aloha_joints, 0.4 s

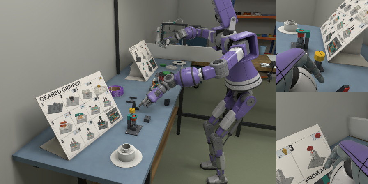R joints 100 87 -76 131 -142 76 -44, 497 -371 226, 66 24 -71, 34 -94 0, 30, tips 16 16 107, 16 78 108, 6 44 74, -10 40 66. L joints 93 50 -91 67 26 -42 139, 707 402 50, 67 -25 -70, -35 -94 0, 18, tips 15 -24 124, 15 -70 126, 7 -43 74, -10 -40 66. Torso joints 473. Base. Camera 774 1647 657, -3 -92 -39, -100 3 0
[1.619, 0.868, -1.594, 1.163, 0.456, -0.733, 2.421, 0.18, 0.015, -0.024, 0.124, 0.015, -0.070, 0.126, 0.007, -0.043, 0.074, -0.010, -0.040, 0.066, 1.750, 1.519, -1.333, 2.288, -2.474, 1.322, -0.776, 0.31, 0.016, 0.016, 0.107, 0.016, 0.078, 0.108, 0.006, 0.044, 0.074, -0.010, 0.040, 0.066, 0.473, 0.000, 0.000, 0.000]

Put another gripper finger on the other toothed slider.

[1.610, 0.850, -1.592, 1.130, 0.454, -0.718, 2.420, 0.18, 0.014, -0.024, 0.124, 0.014, -0.069, 0.126, 0.007, -0.043, 0.074, -0.010, -0.040, 0.066, 1.750, 1.518, -1.333, 2.287, -2.474, 1.322, -0.776, 0.31, 0.016, 0.016, 0.107, 0.016, 0.078, 0.107, 0.006, 0.044, 0.074, -0.010, 0.040, 0.065, 0.473, 0.000, 0.000, 0.000]
